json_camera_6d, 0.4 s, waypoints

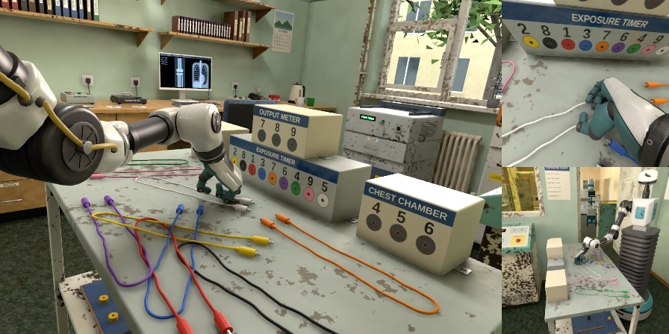R -90 71 836, -42 73 54, 90 26 36, 11, tips 17 29 107, 17 65 108, 6 43 74, -10 40 66, -22 39 59. Base. Camera 1109, 8 -96 -27
{"arm": {"position": [-0.090, 0.071, 0.836], "rotation": [-0.122, -0.638, 0.760, 0.897, 0.257, 0.359], "gripper": 0.011, "thumb": [0.017, 0.029, 0.107], "index": [0.017, 0.065, 0.108], "middle": [0.006, 0.043, 0.074], "ring": [-0.010, 0.040, 0.066], "little": [-0.022, 0.039, 0.059]}, "base": [0.000, 0.000, 0.000]}

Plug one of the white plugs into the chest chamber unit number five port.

{"arm": {"position": [-0.145, 0.070, 0.833], "rotation": [-0.119, -0.642, 0.758, 0.896, 0.259, 0.361], "gripper": 0.011, "thumb": [0.017, 0.028, 0.106], "index": [0.016, 0.066, 0.108], "middle": [0.007, 0.043, 0.074], "ring": [-0.010, 0.040, 0.066], "little": [-0.021, 0.039, 0.059]}, "base": [0.000, 0.000, 0.000]}
